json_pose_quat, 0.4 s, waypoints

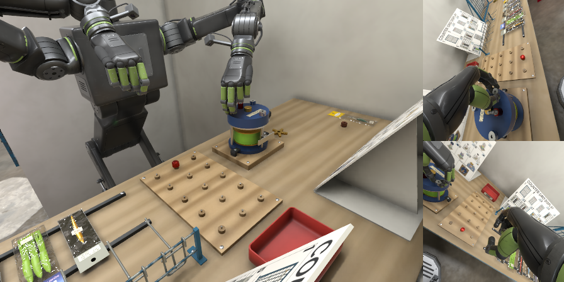R 385 -122 233, 0 0 -100, 100 8 0, 13, tips 18 27 106, 18 67 108, 6 43 74, -10 40 66, -22 39 60. L 467 114 147, 1 1 -100, -48 88 0, 8, tips 15 -36 123, 25 -60 125, 6 -57 124, -10 -41 57, -22 -41 52. Base. Camera 919 -343 408, -67 55 -49, 66 75 -7
{"right": {"position": [0.385, -0.122, 0.233], "rotation": [0.002, -0.678, -0.735, 0.001], "gripper": 0.013, "thumb": [0.018, 0.027, 0.106], "index": [0.018, 0.067, 0.108], "middle": [0.006, 0.043, 0.074], "ring": [-0.010, 0.040, 0.066], "little": [-0.022, 0.039, 0.060]}, "left": {"position": [0.467, 0.114, 0.147], "rotation": [0.005, -0.246, 0.969, 0.003], "gripper": 0.008, "thumb": [0.015, -0.036, 0.123], "index": [0.025, -0.060, 0.125], "middle": [0.006, -0.057, 0.124], "ring": [-0.010, -0.041, 0.057], "little": [-0.022, -0.041, 0.052]}, "base": [0.000, 0.000, 0.000]}

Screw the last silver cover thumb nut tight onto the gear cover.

{"right": {"position": [0.385, -0.121, 0.233], "gripper": 0.014, "thumb": [0.018, 0.026, 0.106], "index": [0.017, 0.068, 0.108], "middle": [0.006, 0.044, 0.074], "little": [-0.021, 0.039, 0.059]}, "left": {"position": [0.467, 0.114, 0.145], "rotation": [0.001, 0.108, 0.994, 0.005], "gripper": 0.000, "thumb": [0.015, -0.047, 0.119], "index": [0.022, -0.050, 0.122], "middle": [0.006, -0.052, 0.122], "ring": [-0.011, -0.042, 0.056], "little": [-0.022, -0.042, 0.051]}}
